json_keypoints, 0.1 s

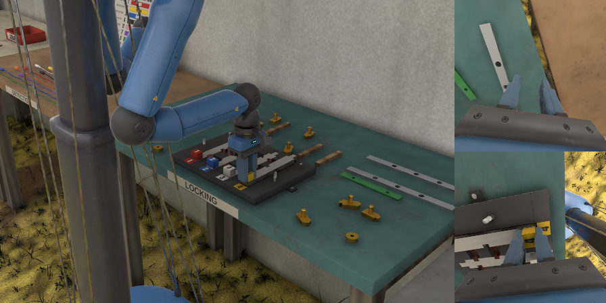R 221 -231 51, 3 0 -100, -100 0 -3, 22. L 358 399 91, 0 0 -100, 52 85 0, 37. Base. Camera -714 -1145 769, 61 65 -44, 73 -69 0
{"right": {"points": [217.3, -231.0, 171.3, 242.1, -231.1, 52.0, 200.3, -231.2, 50.7]}, "left": {"points": [357.8, 399.1, 210.9, 372.7, 423.6, 90.9, 342.9, 375.0, 90.8]}, "base": [0.0, 0.0, 0.000]}

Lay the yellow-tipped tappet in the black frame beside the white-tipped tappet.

{"right": {"points": [215.1, -230.8, 169.3, 231.1, -231.1, 49.9, 211.1, -231.1, 48.9]}, "left": {"points": [357.9, 399.6, 210.7, 372.8, 424.0, 90.7, 343.0, 375.4, 90.6]}, "base": [0.1, -0.1, 0.000]}
